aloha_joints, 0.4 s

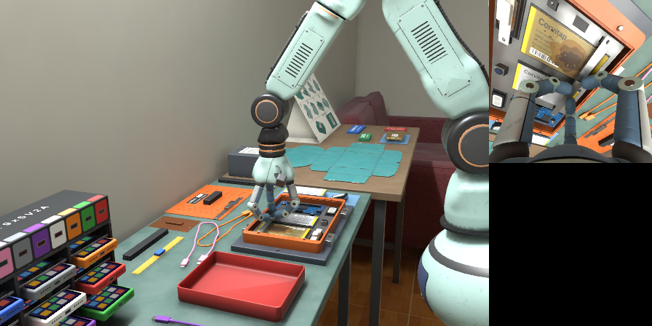R joints -5 15 122 -2 34 7, 363 36 37, -3 0 -100, 100 -1 -3, 23, tips 0 -7 132, 22 13 132, -22 13 132. Torso joints 192. Base. Camera 43 994 445, 37 -89 -26, -93 -37 -3
[-0.093, 0.255, 2.136, -0.027, 0.600, 0.126, 0.16, 0.000, -0.007, 0.132, 0.022, 0.013, 0.132, -0.022, 0.013, 0.132, 0.192, 0.000, 0.000, 0.000]

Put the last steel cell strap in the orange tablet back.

[-0.094, 0.242, 2.134, -0.027, 0.614, 0.126, 0.06, 0.000, 0.014, 0.111, -0.008, -0.005, 0.103, 0.007, -0.005, 0.103, 0.192, 0.000, 0.000, 0.000]
